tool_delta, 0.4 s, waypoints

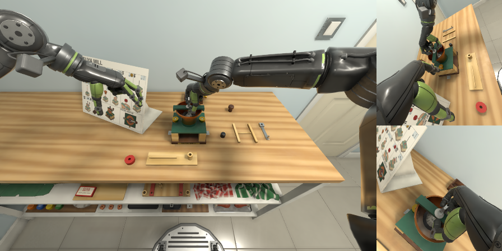R 2 339 431, -24 97 -5, -25 -1 97, 19, tips 17 23 106, 17 71 108, 6 44 74, -10 40 66, -22 39 59. L -210 253 327, 1 100 0, -90 0 -43, 96, tips 15 12 123, 24 -104 125, 6 -106 125, -10 -40 66, -21 -39 59. Base. Head 0 46. Camera 497, 0 72 70, 100 0 0

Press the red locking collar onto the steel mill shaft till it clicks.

R473491466502499494501t500500500i500500500m500500500r500500500l500500500 L511518557500500486470t500479502i500515500m500520500r500500500l501500499 B500500500 E500500
